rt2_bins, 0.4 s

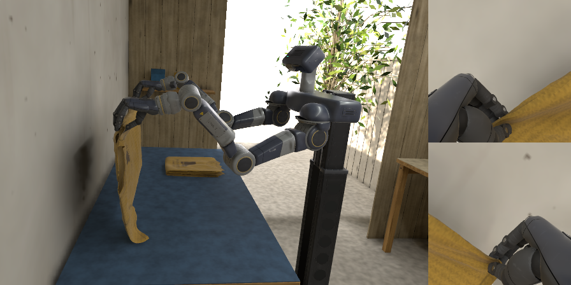R 768 -266 1259, 58 1 -81, 81 0 58, 0, tips 16 36 125, 22 51 126, 5 52 126, -12 47 122, -28 49 110. L 767 350 1259, 59 1 -81, -81 0 -59, 0, tips 15 -31 123, 21 -47 124, 3 -45 124, -12 -47 122, -27 -49 109. Base. Camera 619 1414 1494, -14 -96 -25, -99 12 7

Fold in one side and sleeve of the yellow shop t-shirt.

0 152 142 163 126 110 128 255 128 128 128 128 128 128 128 128 128 128 128 128 128 128 128 152 142 162 128 111 129 255 128 128 128 128 128 128 128 128 128 128 128 128 128 128 128 128 128 128
